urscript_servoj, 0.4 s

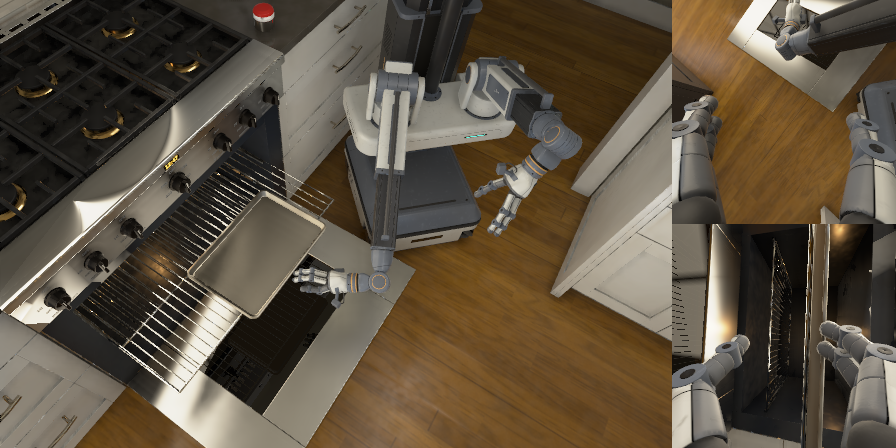R joints 17 67 207 -79 -84 113, 538 -571 476, -27 -94 -21, -7 -20 98, 72, tips 0 -45 146, 12 44 146, -12 43 147. L joints -13 115 125 31 -96 7, 571 -74 802, 16 -55 -82, -94 16 -29, 126, tips 0 75 145, 12 -74 147, -12 -74 147. Torso joints 259. Camera 1125 -637 1805, -50 14 -85, 21 98 4
servoj([0.2996, 1.1769, 0.207, -1.3864, -1.4734, 1.9646]) # right
rq_move(110) # right
set_thumb([0.000, -0.045, 0.146]) # right
set_index([0.012, 0.044, 0.146]) # right
set_middle([-0.012, 0.043, 0.147]) # right
servoj([-0.2213, 2.0136, 0.125, 0.5327, -1.6691, 0.1184]) # left
rq_move(0) # left
set_thumb([0.000, 0.075, 0.145]) # left
set_index([0.012, -0.074, 0.147]) # left
set_middle([-0.012, -0.074, 0.147]) # left
set_torso([0.259])

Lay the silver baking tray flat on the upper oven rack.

servoj([0.3984, 1.1599, 0.183, -1.4245, -1.3807, 1.9679]) # right
rq_move(109) # right
set_thumb([0.000, -0.046, 0.145]) # right
set_middle([-0.012, 0.044, 0.147]) # right
